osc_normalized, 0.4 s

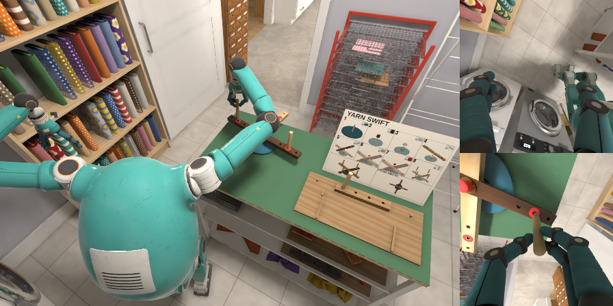R 601 -346 188, 16 2 -99, 22 97 6, 5, tips 0 -12 145, 12 13 147, -12 7 146. L 301 428 210, 0 0 -100, 0 -100 0, 126, tips 0 75 145, 12 -74 147, -12 -74 147. Base. Camera -404 -374 955, 66 6 -75, 3 -100 -5

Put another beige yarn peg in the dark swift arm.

[-0.022, -0.005, -0.031, -0.017, -0.043, 0.007, 1.00, 0.000, 0.000, 0.000, 0.000, 0.000, 0.000, 0.000, 0.000, 0.000, 0.000, 0.000, 0.000, 0.000, 0.000, 0.000, -1.00, 0.000, 0.000, 0.000, 0.000, 0.000, 0.000, 0.000, 0.000, 0.000, 0.000, 0.000, 0.000]
